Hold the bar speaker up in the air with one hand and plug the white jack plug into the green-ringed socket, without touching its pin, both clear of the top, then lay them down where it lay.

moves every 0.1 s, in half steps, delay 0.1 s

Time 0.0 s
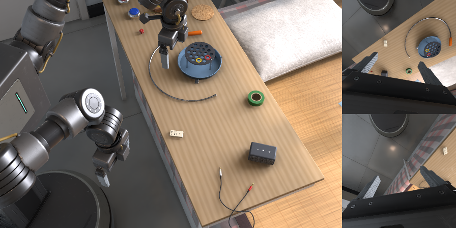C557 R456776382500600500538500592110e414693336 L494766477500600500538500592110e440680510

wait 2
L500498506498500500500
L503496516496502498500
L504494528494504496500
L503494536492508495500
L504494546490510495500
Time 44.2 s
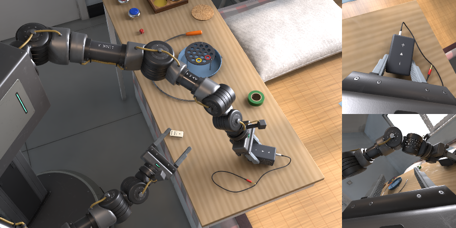C557 R500807423564482575573545449079e403816334 L568842428556582486477500403055e481769472

hold
L498496500
hold
hold
hold
hold
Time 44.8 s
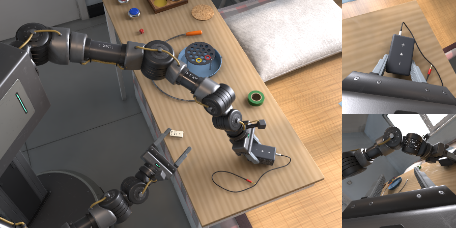C557 R500807423564482575573545449079e403816334 L568842428556582486477500403055e481769473

hold
L500498498500500500508
hold
L500496500500500498522
hold
L494490502500500500515
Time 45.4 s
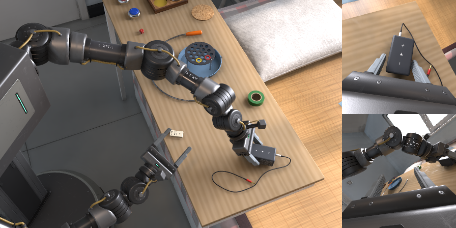C557 R500807423564482575573545449079e403816334 L568842427556582486477500403069e481769473

L490480503
L486462503500500498504
L484446503500500496500
L484432505499500490500
L490422503497500484500
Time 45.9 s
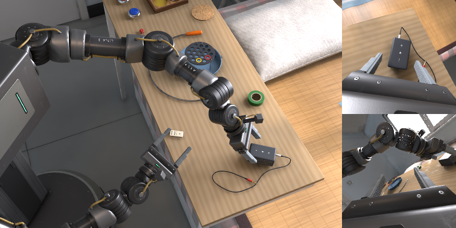C557 R500807423564482575573545449079e403816334 L566834428557581486477500403088e481765479

L494430500497500484500
L498450500497500488500
L500470498497500492500
L500488500
hold
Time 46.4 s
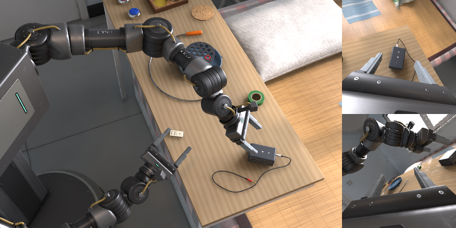C557 R500807423564482575573545449079e403816334 L564819428567573484477500403088e481760489

hold
hold
hold
hold
hold
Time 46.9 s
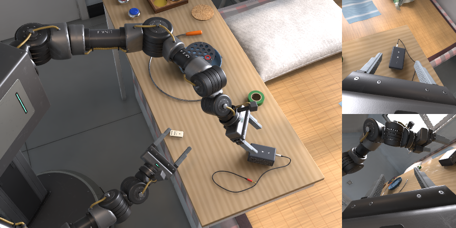C557 R500807423564482575573545449079e403816334 L564819429567573484477500403088e481760490

hold
hold
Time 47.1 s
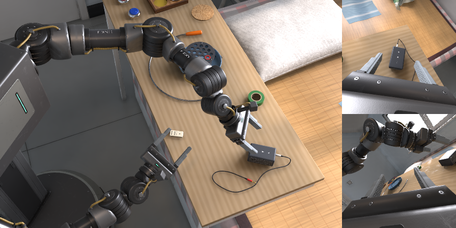C557 R500807423564482575573545449079e403816334 L564819429567573484477500403088e481760490

L500500500
done
